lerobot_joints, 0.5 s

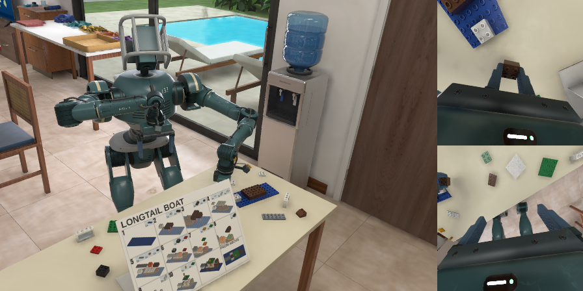R joints 105 29 -86 104 106 -98 76, 409 -78 268, 0 0 -100, 0 -100 0, 110. L joints 77 35 -85 85 79 -86 106, 516 171 64, 0 0 -100, 83 -56 0, 30. Torso joints 323. Base. Camera 1630 -479 967, -78 43 -46, 45 89 6
{"right_j1.pos": 104.9, "right_j2.pos": 29.0, "right_j3.pos": -85.9, "right_j4.pos": 104.0, "right_j5.pos": 105.5, "right_j6.pos": -97.6, "right_j7.pos": 76.5, "right_grip.pos": 100, "left_j1.pos": 76.6, "left_j2.pos": 34.5, "left_j3.pos": -85.5, "left_j4.pos": 84.8, "left_j5.pos": 79.2, "left_j6.pos": -86.1, "left_j7.pos": 106.0, "left_grip.pos": 28, "t1.pos": 322.7, "forward.pos": 0.0, "left.pos": 0.0, "turn_left.pos": 0.0}

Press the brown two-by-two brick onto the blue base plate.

{"right_j1.pos": 104.9, "right_j2.pos": 29.0, "right_j3.pos": -86.0, "right_j4.pos": 104.1, "right_j5.pos": 105.5, "right_j6.pos": -97.6, "right_j7.pos": 76.5, "right_grip.pos": 100, "left_j1.pos": 75.4, "left_j2.pos": 50.8, "left_j3.pos": -84.2, "left_j4.pos": 90.5, "left_j5.pos": 80.8, "left_j6.pos": -85.0, "left_j7.pos": 113.9, "left_grip.pos": 11, "t1.pos": 323.1, "forward.pos": 0.0, "left.pos": -0.1, "turn_left.pos": 0.0}
